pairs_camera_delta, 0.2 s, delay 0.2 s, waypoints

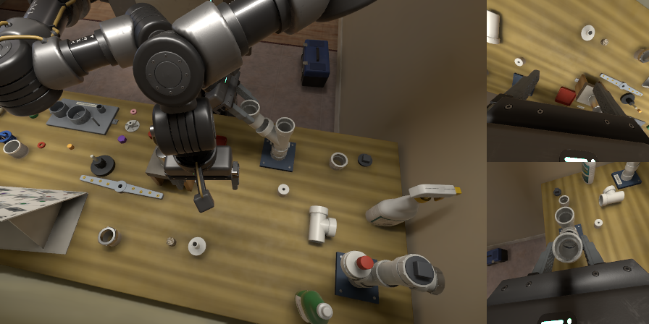R 19 -132 641, 70 44 56, -20 87 -44, 49. L -75 45 529, 1 45 89, -100 0 1, 104. Base. Camera 723, -1 -45 -89

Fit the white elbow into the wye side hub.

R: position x=+2 y=+2 z=+3 rotation rx=+0.3 ry=+0.2 rz=-0.2 grip=-12 | L: position x=+0 y=+0 z=+0 rotation rx=+0.4 ry=-0.3 rz=+0.2 | base forward=+0 left=+0 turn_left=+0.0
